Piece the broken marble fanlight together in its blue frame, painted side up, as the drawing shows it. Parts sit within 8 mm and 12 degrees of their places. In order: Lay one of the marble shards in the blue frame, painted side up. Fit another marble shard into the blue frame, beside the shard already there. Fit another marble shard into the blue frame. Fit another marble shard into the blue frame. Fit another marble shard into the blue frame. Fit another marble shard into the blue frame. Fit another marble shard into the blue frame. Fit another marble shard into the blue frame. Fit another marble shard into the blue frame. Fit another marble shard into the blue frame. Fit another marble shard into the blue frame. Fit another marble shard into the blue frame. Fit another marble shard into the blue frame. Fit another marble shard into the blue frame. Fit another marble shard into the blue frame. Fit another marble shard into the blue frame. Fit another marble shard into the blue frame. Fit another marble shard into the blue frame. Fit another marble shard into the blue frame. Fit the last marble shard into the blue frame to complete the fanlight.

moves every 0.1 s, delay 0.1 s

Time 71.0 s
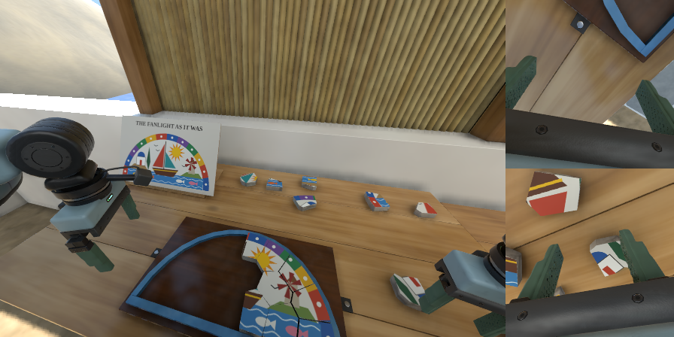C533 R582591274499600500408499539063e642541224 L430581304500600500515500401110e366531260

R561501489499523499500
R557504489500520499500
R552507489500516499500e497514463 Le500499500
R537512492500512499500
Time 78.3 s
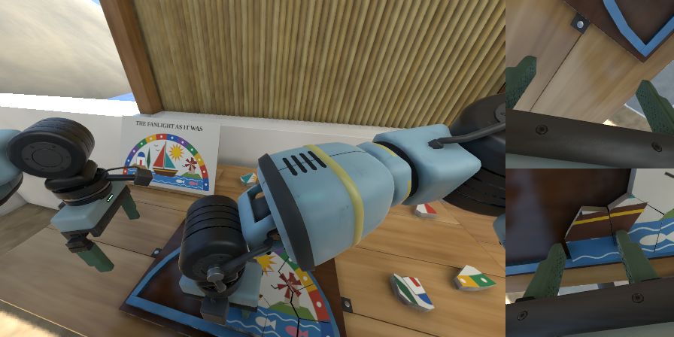C533 R488597278500600500599500484056e562521286 L430581304500600500515500401110e366531260

R514482517500505500500
R528485532500511500516
R537491542500517500500e535495494
R540497546500520500500
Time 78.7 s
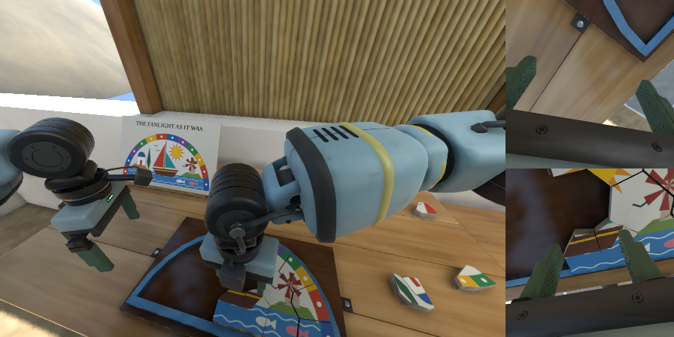C533 R494591286500600500597500476061e570518285 L430581304500600500515500401110e366531260

R541500547500522500500
R542501547500525499500
R542501547500526499500
R541500547500527500500
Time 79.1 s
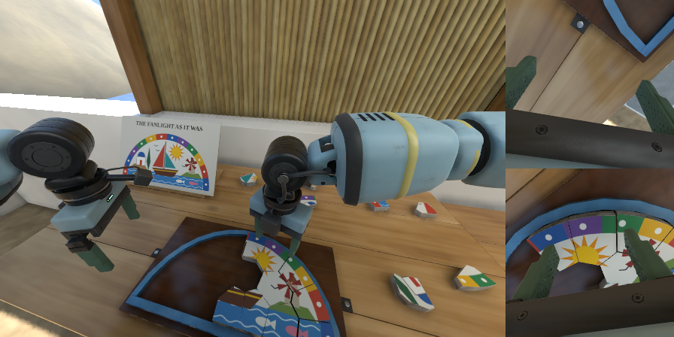C533 R514590309500600500581500441072e584519282 L430581304500600500515500401110e366531260

R542500547500528500500
R542500547500527499500
R541500547501526499500
R541500547501526499500
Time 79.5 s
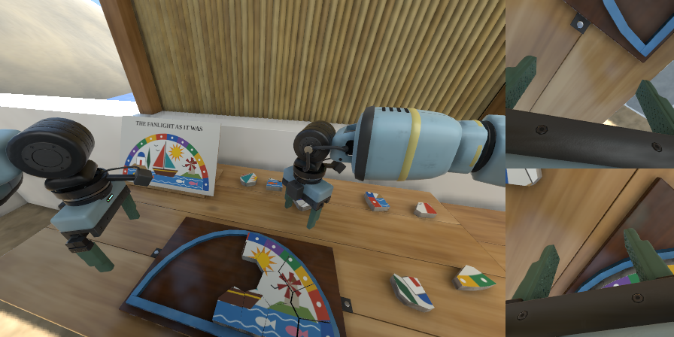C533 R532590329500600499550500413072e591523281 L430581304500600500515500401110e366531260

R542500547501526500500e495507505
R541500547501524500500
R537500542501519499500
R532500538500516499500
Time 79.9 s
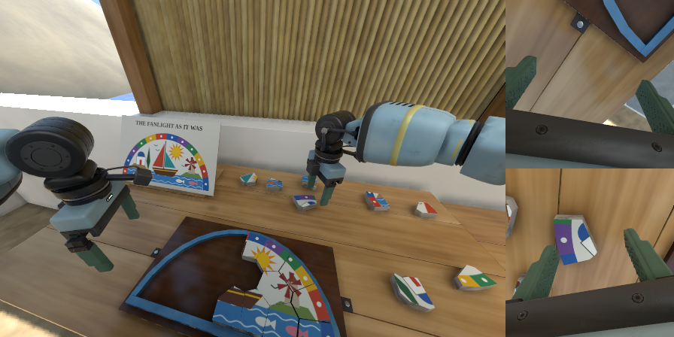C533 R548589348500600500518500402072e589526283 L430581304500600500515500401110e366531260

R526500532500512500500
R519500524501508500500
R511500514501504499500
hold
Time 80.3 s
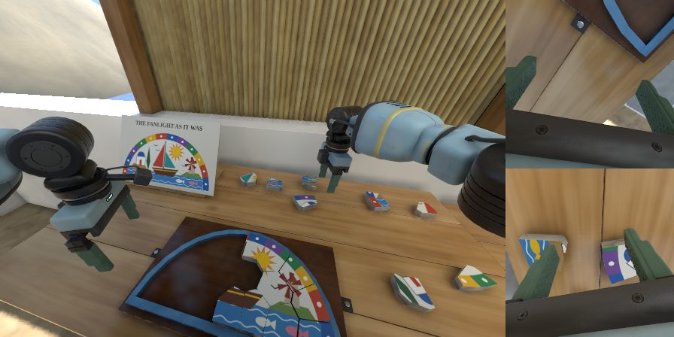C533 R560589362499600500498500400072e581533287 L430581304500600500515500401110e366530260

hold
hold
hold
B502503506
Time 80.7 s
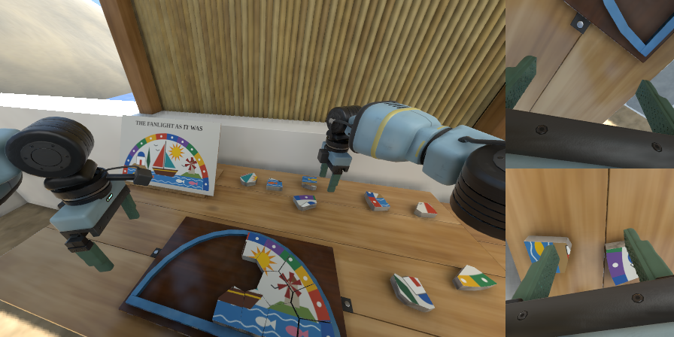C533 R561589363500600500498500400072e579534288 L430581304500600500515500401110e366530260

B506510519
R498500501 B511518536
B515525549
B517530556
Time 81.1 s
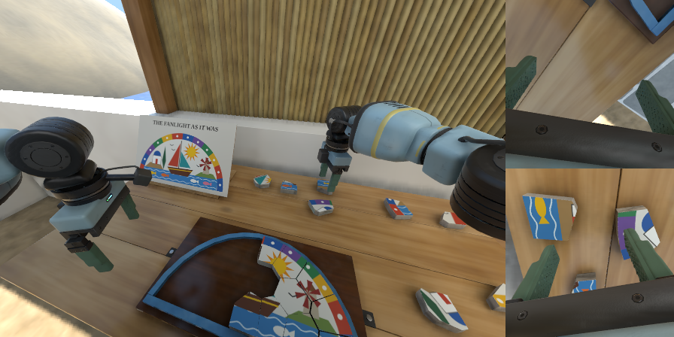C532 R560589363500600500498500400072e578534288 L430581304500600501515501401110e365531261

B517530557
B515527552
B512521542
B508514527
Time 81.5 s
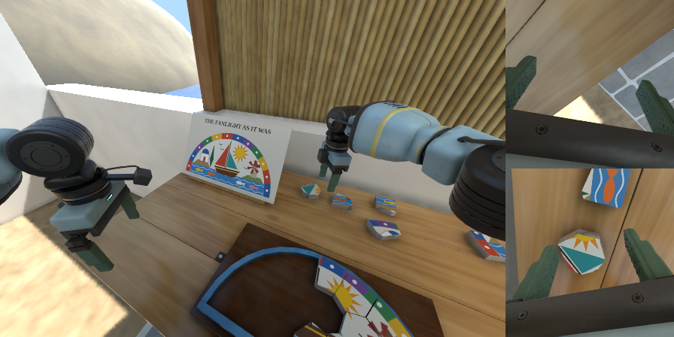C533 R561589363500600500498500400072e579533287 L430581304500600500515500401110e367530260

hold
hold
hold
hold
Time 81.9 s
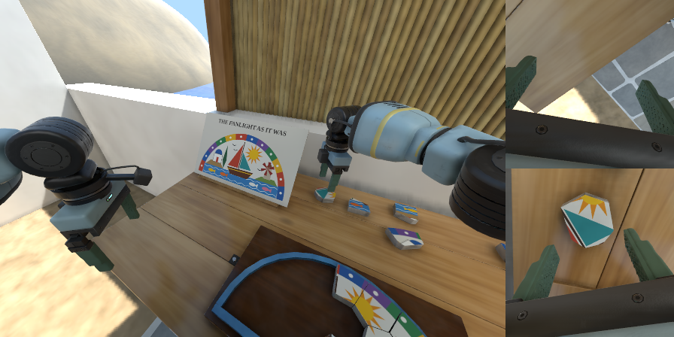C533 R561589363500600500498500400072e578534288 L430581304500600500515500401110e366531260

hold
hold
hold
R501501500
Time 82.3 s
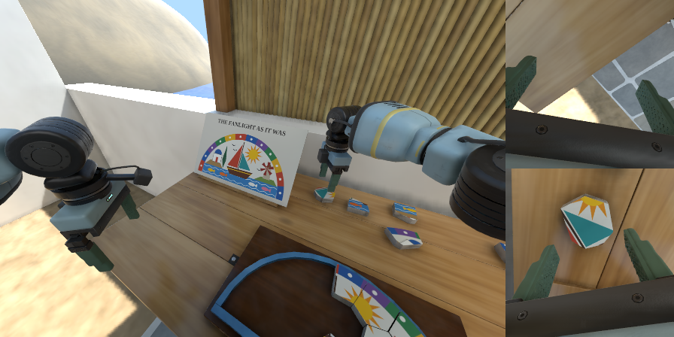C533 R561589363500600500498500400072e579534288 L430581304500600500515500401110e366530260

R503507499
R505514499
R505516499500501500500
R502514499
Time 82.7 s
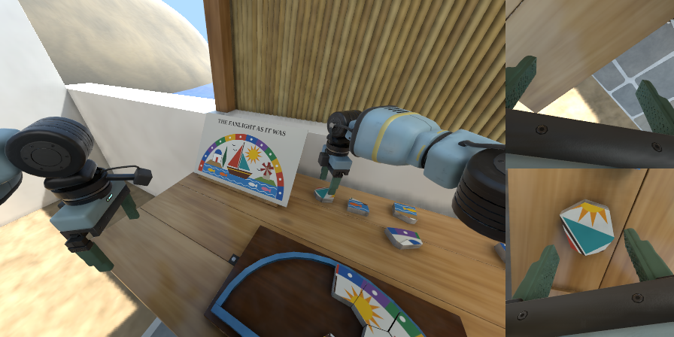C533 R562593362500600500498500400072e580535287 L430581304500600500515500401110e366530260

R500508500
hold
hold
hold
R500506500
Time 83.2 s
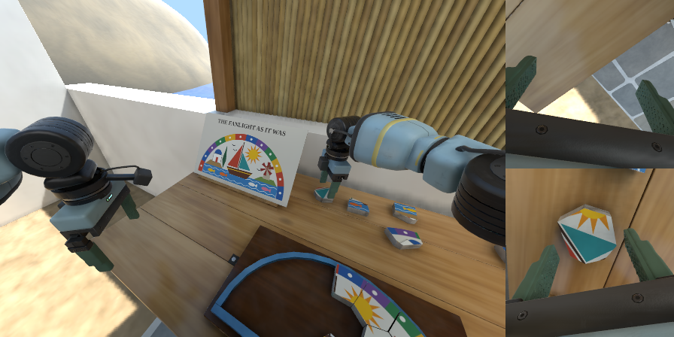C533 R562596362500600500497500400072e581536287 L430581304500600500515500401110e366531260

R499512501500499500500
R499513501
R500509500
hold
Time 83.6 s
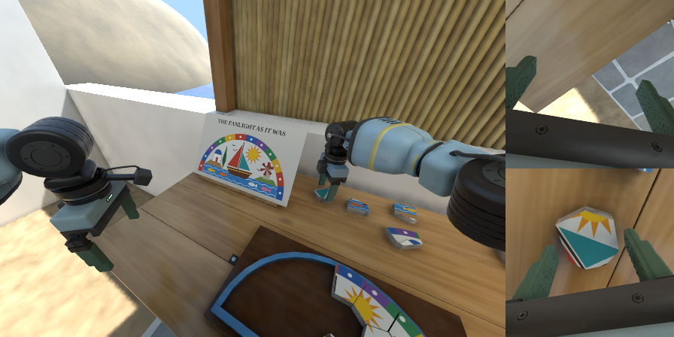C533 R562600363500600500498500400072e580539288 L430581304500600500515500401110e366531260

hold
hold
R499500500500500500462
hold
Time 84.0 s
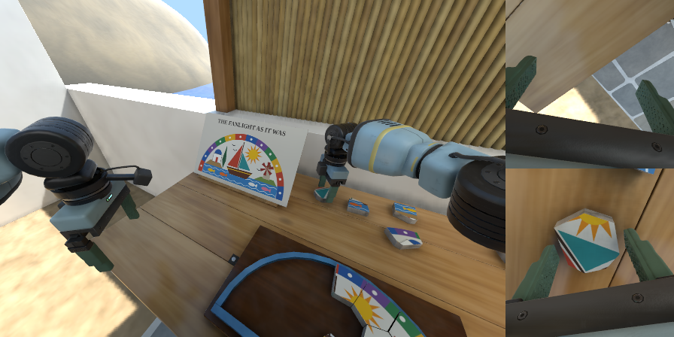C533 R562601363500600500498500400072e581539288 L430581304500600500515500401110e366531260

R500500500
hold
hold
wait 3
R500487500
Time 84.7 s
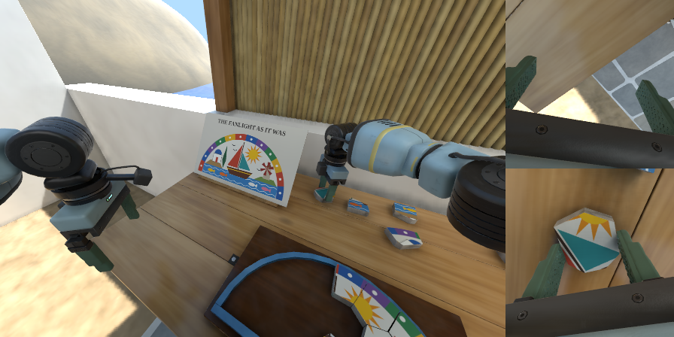C533 R562601363500600500498500400058e581539288 L430581304500600500515500401110e366531260

R499474498
R496470487500497500500
R493474475500494500500
R492480466500492500500
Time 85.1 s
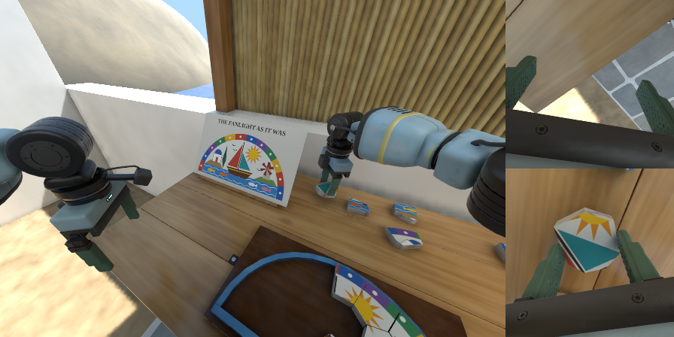C533 R561592359501600500501500400058e584533286 L430581304500600500515500401110e366530260

R490489459499490501500
R488496455499488501500
R486499449500486501500e531486479
R484499444500484500500e527486479
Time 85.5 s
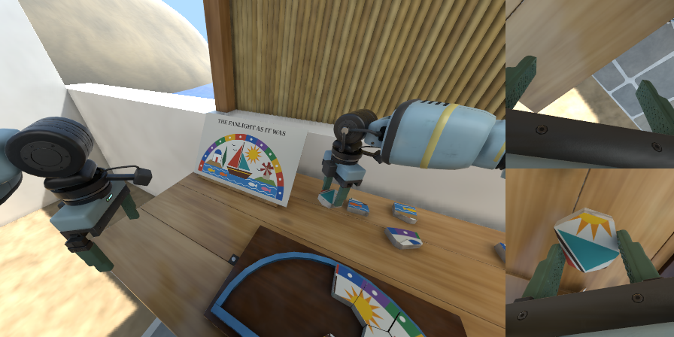C533 R556588341500600500517500402058e599525278 L430581304500600500515500401110e366530260

R484499441499483500500e525491480
R484500440499482500500e521493482
R484500440499482501500e518493483
R484499441499482501500e514493485
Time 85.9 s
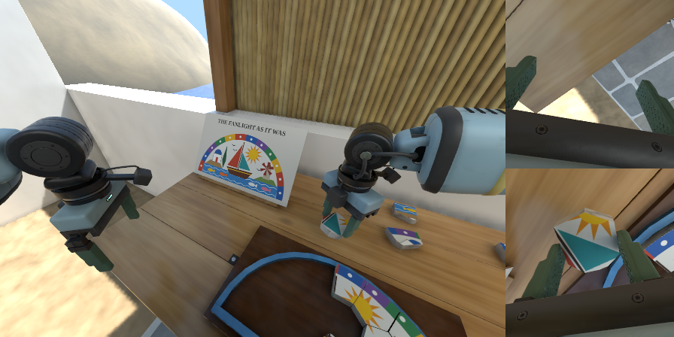C533 R550588315501600501542500409058e610520269 L430581304500600500515500401110e366530260

R484499441499482500500
R484500441499483500500
R485501443499486500500
R486502448499488500500e501494497
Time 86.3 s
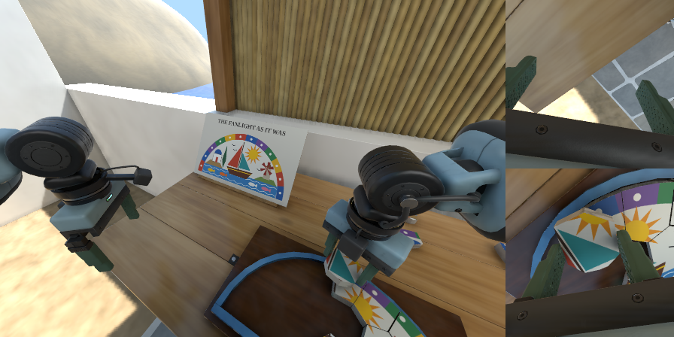C533 R544588290500600500564500423058e615518264 L430581304500600500515500401110e366531260

R489505461500491501500e498495499
R493508474500494501500
R497506487499497500500
hold
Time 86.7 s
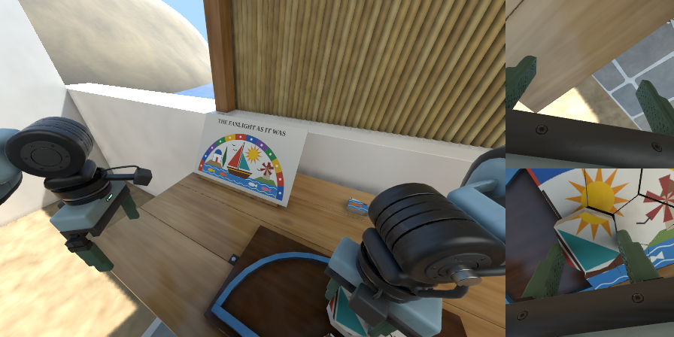C533 R540590275500600501572501430058e614516263 L430581304500600500515500401110e366531260

R499500500
hold
R500500500
R500502500
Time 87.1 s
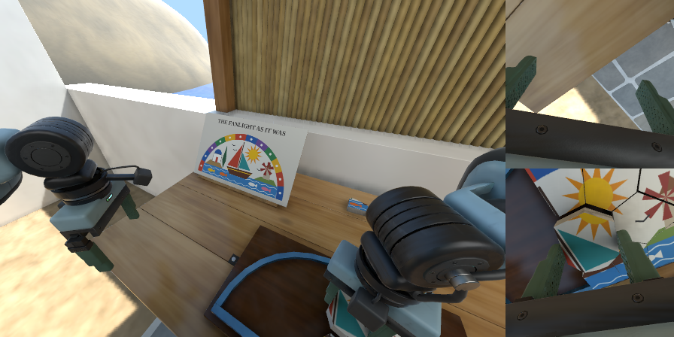C533 R540591274500600500572500431058e614516264 L430581304500600500515500401110e366530260

R500504499
R500504499
R500504500
R500504501
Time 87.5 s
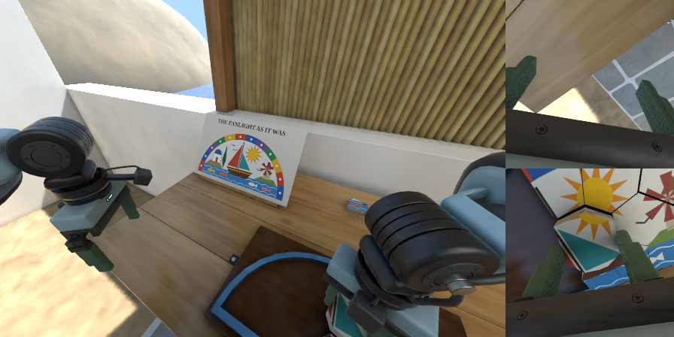C533 R540593274500600500572500431058e614517264 L430581304500600500515500401110e366530260

R500504500
R500504500
R500505500
R500505500
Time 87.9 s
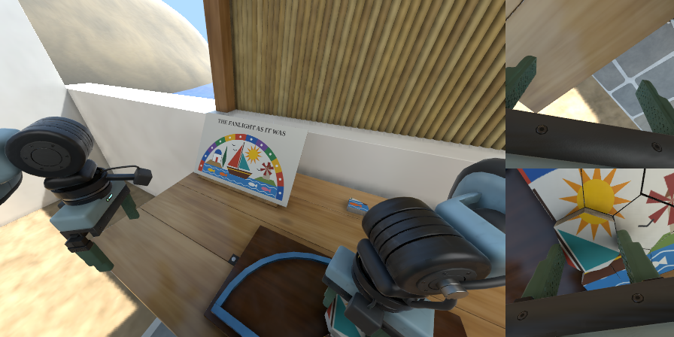C533 R540595274500600500572500431058e614518265 L430581304500600500515500401110e366530260

R500505500
R500504500
R500504500
R501502499
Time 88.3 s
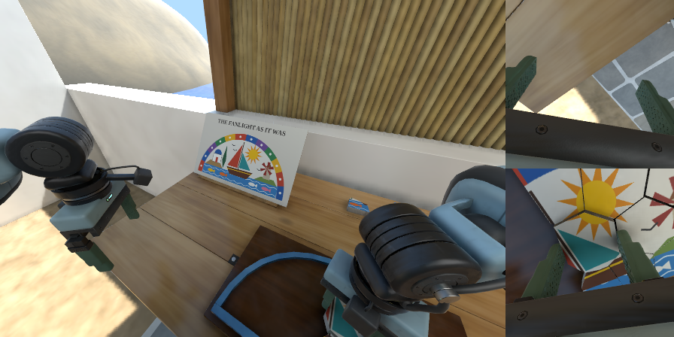C533 R540597274500600500572500431058e613520266 L430581304500600500515500401110e366530260

hold
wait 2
R501500500
R501500499500499500510
R501500499500499500507
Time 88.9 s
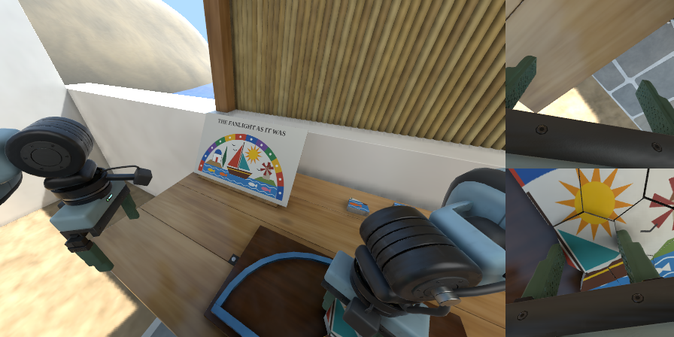C533 R540597274500600500572500431058e614520266 L430581304500600500515500401110e366530260

hold
hold
hold
hold
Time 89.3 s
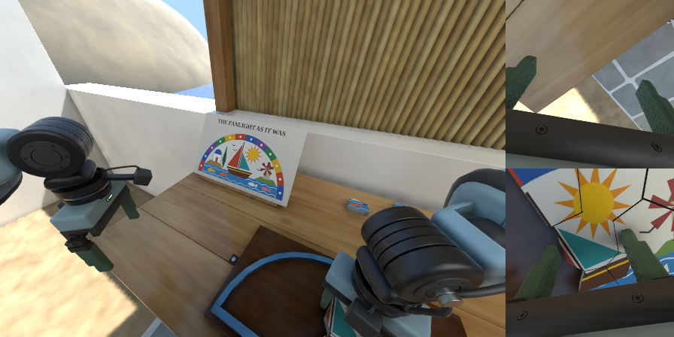C533 R540597274500600500573500432068e614520266 L430581304500600500515500401110e366530260

hold
hold
hold
R500492500
R502484503500499500500
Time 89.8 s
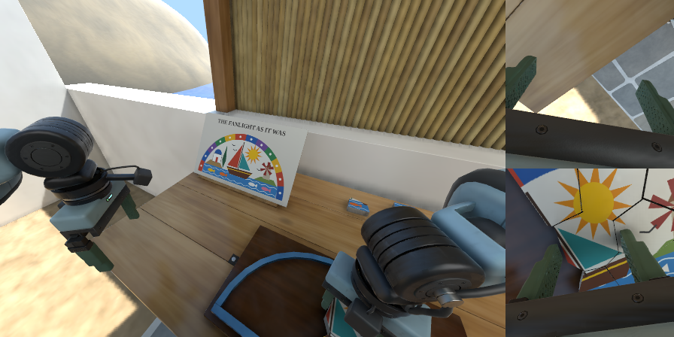C533 R540597274500600500573500432065e614520266 L430581304500600500515500401110e366531260

R510485518500492500500
R519490534500483500500e513503489
R525495545500475500500e512507491
R528498549500468500500e510512495
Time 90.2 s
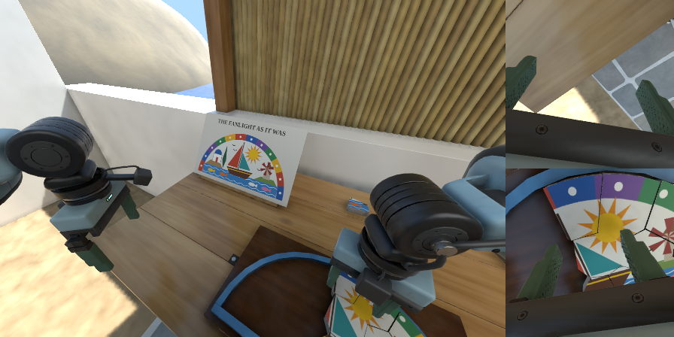C533 R546591284500600500584500445065e618520262 L430581304500600500515500401110e366530260

R528500549500464500500e509526501
R527501549501462499500e508532504
R527502548501461499500
R526501547501461500500
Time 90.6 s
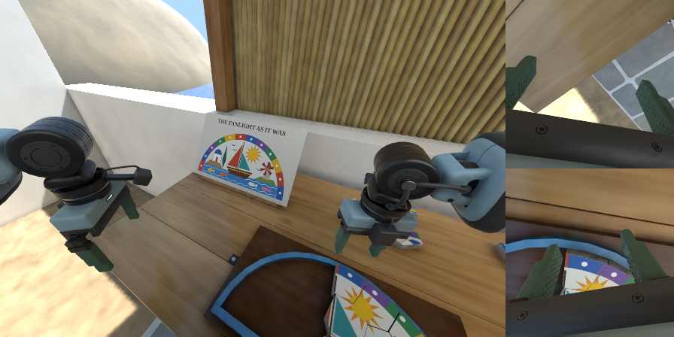C533 R557591305500600500600500497065e621529262 L430581304500600500515500401110e366530260

R525499546501461500500
R526500546501461499500
R526500547501462499500
R526501548500463500500e484503515
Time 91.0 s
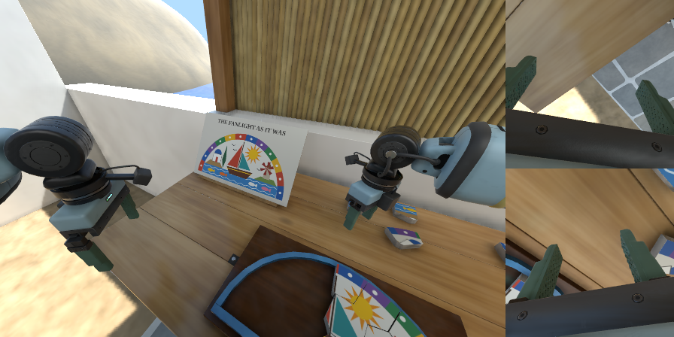C533 R567591323500600500589500546065e619533265 L430581304500600501515501401110e366530260

R525503547500466500500
R524506544501470500500
R520510536501476499500
R513514523501484499500
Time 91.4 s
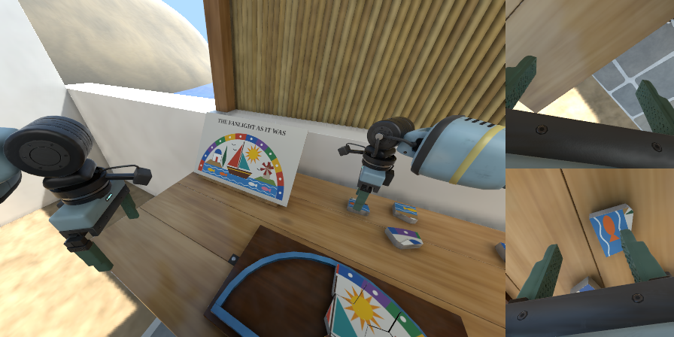C533 R580592345499600499552501586065e611536273 L430580304500600500515500401110e366530260

R505513512501491500500
R501508505501496500500
hold
hold
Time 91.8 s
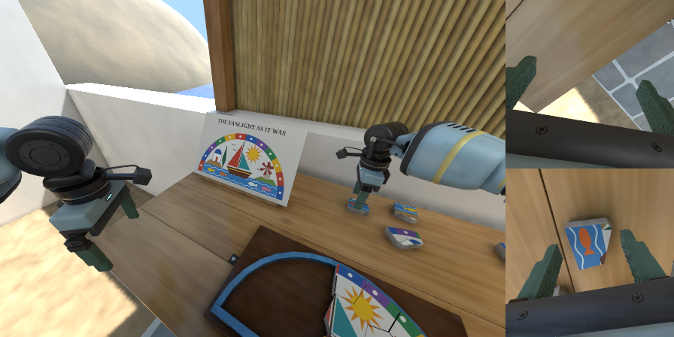C533 R582596350500600500541500591065e607539276 L430580304500600500515500401110e366530260

hold
R500507501
R500514501500499500500
R500515500
